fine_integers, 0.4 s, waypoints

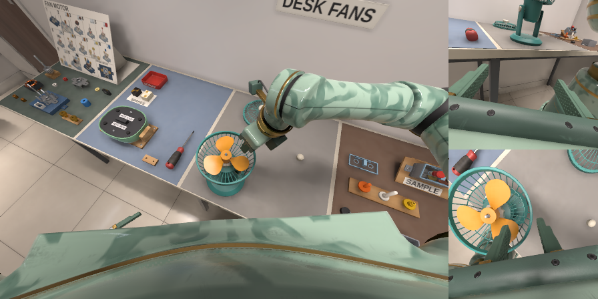R 344 -94 233, 21 15 -97, 56 -83 -1, 44. L 162 256 10, 54 -84 -7, -84 -54 -4, 110. Base. Camera 110 -4 623, 49 -3 -87, -6 -100 0
34380,-9444,23276,-29014,-8871,-3766,4442,16227,25564,1006,16778,-9554,15993,11000,0,0,0

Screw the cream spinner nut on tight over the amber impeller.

36561,-18296,19574,-29706,-7899,-2518,4442,16224,25572,996,16783,-9554,15990,11000,0,13,2
